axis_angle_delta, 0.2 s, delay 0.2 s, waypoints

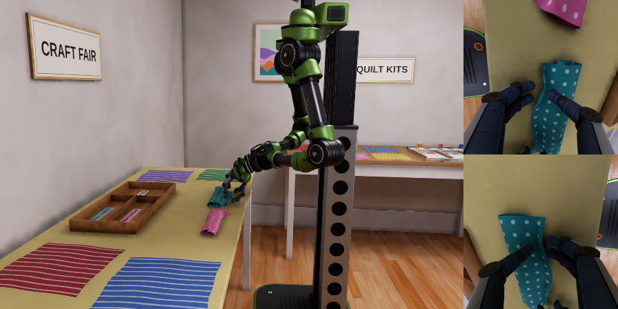R 346 -83 833, 41 0 -91, -91 3 -41, 19, tips 0 -19 145, 12 17 147, -12 18 146. L 347 76 833, 41 0 -91, 91 -1 41, 20, tips 0 19 146, 12 -17 147, -12 -18 147. Base. Camera 229 1702 1326, 7 -98 -18, -100 -7 1

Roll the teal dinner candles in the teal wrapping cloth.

right position: -0.3 0.0 0.4; rotation: -0.38 -0.86 0.33 0.1; gripper: 2.0; thumb: 0.0 0.0 0.0; index: 0.0 0.0 0.0; middle: 0.0 0.1 0.0
left position: -0.3 0.0 0.4; rotation: -0.04 -0.89 0.46 0.9; gripper: 2.0; thumb: 0.0 0.1 0.0; index: 0.0 -0.1 0.0; middle: 0.0 -0.1 0.0
base: 0.0 0.0 0.0
